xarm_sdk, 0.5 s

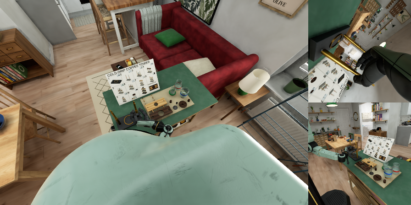R 465 -170 169, 98 -18 4, 17 98 1, 30, tips 20 32 149, 31 81 150, 8 81 150, -13 48 79. Camera 84 -41 953, 40 -30 -86, -60 -80 0
arm.set_servo_cartesian([464.9, -169.9, 169.4, 11.2, 87.4, 1.1])
arm.set_gripper_position(220)
arm.move_thumb(19.5, 31.7, 148.7)
arm.move_index(30.6, 80.7, 149.7)
arm.move_middle(8.0, 80.6, 150.1)
arm.move_ring(-13.3, 48.4, 79.4)

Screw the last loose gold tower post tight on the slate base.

arm.set_servo_cartesian([438.8, -165.3, 181.7, 11.0, 87.4, 0.9])
arm.set_gripper_position(221)
arm.move_thumb(19.7, 31.6, 148.8)
arm.move_index(30.6, 80.4, 150.5)
arm.move_middle(8.0, 80.7, 150.1)
arm.move_ring(-13.3, 48.4, 79.5)
